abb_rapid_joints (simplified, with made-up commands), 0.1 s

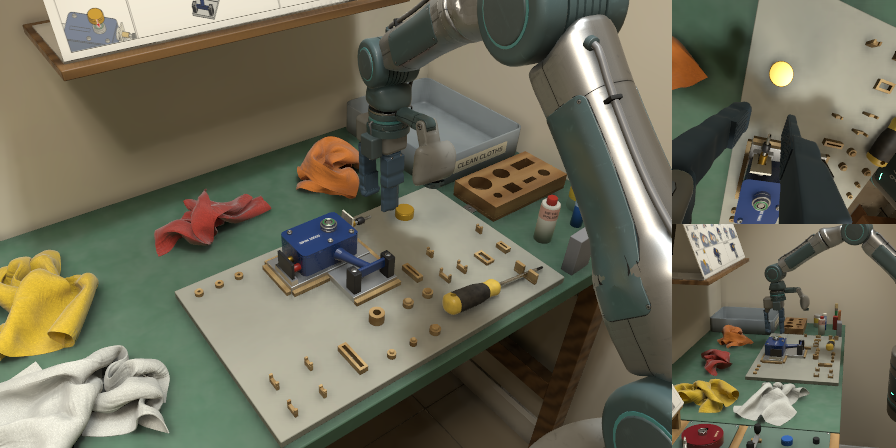R joints 20 43 82 -1 60 -103, 609 -215 78, -9 2 -100, -99 12 9, 41. Torso joints 113. Base. Camera 13 436 695, 59 -53 -60, -66 -75 0
MoveAbsJ [20.1,42.9,82.0,-0.9,59.9,-102.8], v10, fine, tool0;
g_MoveTo 41.4;
Set_torso [113.4];
Set_base [0.0,0.0,0.0];

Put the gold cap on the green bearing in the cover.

MoveAbsJ [23.4,46.2,78.5,-2.2,61.4,-105.5], v300, fine, tool0;
